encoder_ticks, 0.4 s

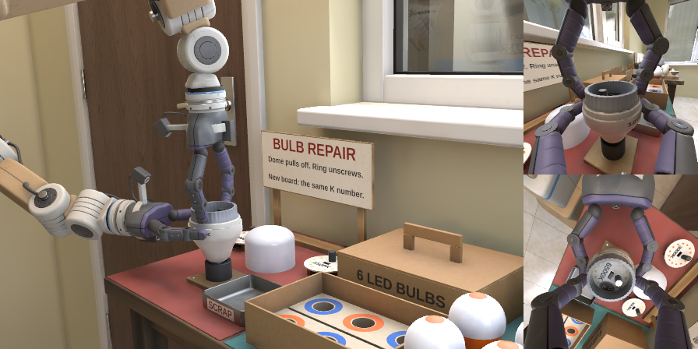R joints 108 5 -116 80 -70 20 130, 439 -130 123, 1 -2 -100, 83 55 0, 64, tips 0 -40 146, 0 40 146. L joints 37 10 -85 76 21 4 130, 438 -125 93, 53 -85 0, -85 -53 0, 76, tips 0 48 146, 0 -44 146. Torso joints 478. Base. Camera -3 -913 361, 55 81 -21, 82 -57 -4
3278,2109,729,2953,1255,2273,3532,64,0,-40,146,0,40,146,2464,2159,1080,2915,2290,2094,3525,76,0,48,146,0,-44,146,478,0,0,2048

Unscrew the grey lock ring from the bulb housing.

3325,2092,643,2982,1349,2320,3106,48,0,-13,140,0,2,135,2463,2159,1080,2912,2289,2097,3526,61,0,-4,128,0,25,108,479,0,0,2048
